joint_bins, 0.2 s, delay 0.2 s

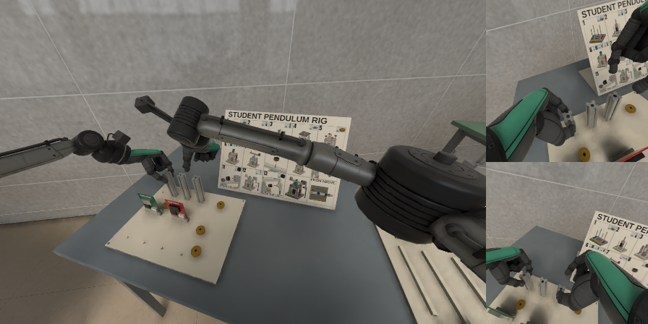R joints 102 -2 -79 79 48 -79 99, 574 206 939, 7 41 -91, 98 -18 -1, 21, tips 15 22 125, 15 72 125, 6 44 74, -10 40 66, -22 39 59. L joints 115 73 -108 90 118 -44 1, 597 319 860, -8 -42 -90, -98 19 0, 7, tips 15 -30 124, 17 -60 125, 6 -44 70, -10 -40 62, -21 -39 56. Torso joints 154. Base. Head 6 21. Camera 203 10 1209, 81 10 -57, 10 -99 -3

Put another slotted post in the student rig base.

128 128 128 128 128 128 128 56 128 128 128 128 128 128 128 128 128 128 128 128 128 128 128 129 128 129 128 127 126 129 0 128 128 128 128 128 128 128 128 127 128 127 127 128 127 127 128 128 128 128 128 128
